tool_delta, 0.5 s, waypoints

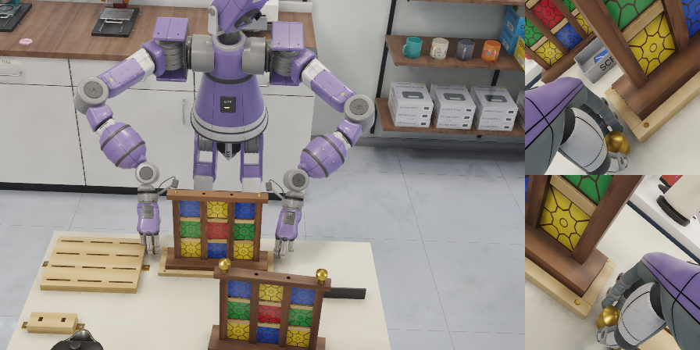R -268 1341 1490, 0 100 0, 8 0 -100, 23, tips 15 27 125, 24 64 126, 6 66 126, -10 40 66. L 119 1341 1487, 0 100 0, 18 0 98, 23, tips 14 -27 125, 24 -65 126, 6 -65 126, -10 -40 66. Base. Camera 1367, 3 58 81, 100 -5 0

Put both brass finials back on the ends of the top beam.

R499500485500500497482t503523491i498488495m500488495r500500494 L500500483500500496483t503478492i498511496m500510495r500500494 B500500500
